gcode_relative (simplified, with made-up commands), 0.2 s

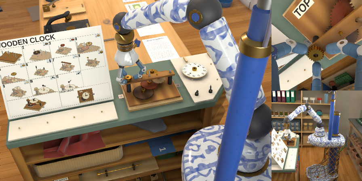R 501 257 998, 1 -1 -100, -97 -25 0, 38, tips 0 -27 133, 23 13 133, -23 13 133. Base. Camera -460 483 1788, 73 -19 -65, -29 -95 -5

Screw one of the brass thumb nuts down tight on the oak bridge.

G91 G1 X1.2 Y1.0 Z-1.2 A0.0 B0.0 C0.3 S26.8
M100 (thumb) 0.0 5.9 0.0
M100 (index) -5.1 -3.1 0.1
M100 (middle) 4.7 -1.7 0.1
